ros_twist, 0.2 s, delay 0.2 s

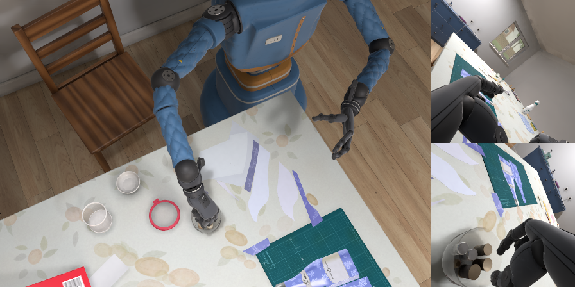R 667 -596 87, 6 -34 -94, 90 43 -10, 15, tips 17 25 123, 25 68 125, 6 44 75, -13 40 67. L 632 -123 203, -4 -100 0, -100 4 0, 96, tips 17 21 117, 30 -111 121, 6 -116 119, -19 -116 116. Camera 1107 -733 1640, -39 17 -91, 45 90 -2

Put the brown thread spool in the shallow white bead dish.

right_twist: {linear: {x: -0.001, y: -0.004, z: -0.068}, angular: {x: 0.00, y: 0.00, z: 0.00}}
right_gripper: {position: 0.015}
right_thumb: {thumb_x: 0.000, thumb_y: 0.000, thumb_z: 0.000}
right_index: {index_x: 0.000, index_y: 0.000, index_z: 0.000}
right_middle: {middle_x: 0.000, middle_y: 0.000, middle_z: 0.000}
right_ring: {ring_x: 0.000, ring_y: 0.000, ring_z: 0.000}
left_twist: {linear: {x: 0.000, y: 0.000, z: 0.000}, angular: {x: 0.00, y: 0.00, z: 0.00}}
left_gripper: {position: 0.096}
left_thumb: {thumb_x: 0.000, thumb_y: 0.000, thumb_z: 0.000}
left_index: {index_x: 0.000, index_y: 0.000, index_z: 0.000}
left_middle: {middle_x: 0.000, middle_y: 0.000, middle_z: 0.000}
left_ring: {ring_x: 0.000, ring_y: 0.000, ring_z: 0.000}
